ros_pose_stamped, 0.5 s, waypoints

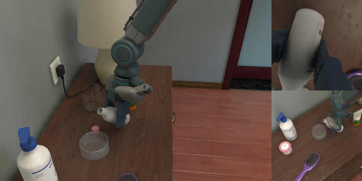R 633 208 871, 10 12 -99, -94 35 -6, 45. Camera 309 705 1391, 39 -73 -56, -89 -46 -2
pose: {position: {x: 0.6332, y: 0.2077, z: 0.8715}, orientation: {x: -0.570, y: 0.818, z: 0.018, w: 0.076}}
gripper: {position: 0.0455}

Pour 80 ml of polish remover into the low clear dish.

pose: {position: {x: 0.6340, y: 0.2050, z: 0.8704}, orientation: {x: -0.599, y: 0.798, z: 0.038, w: 0.047}}
gripper: {position: 0.0430}
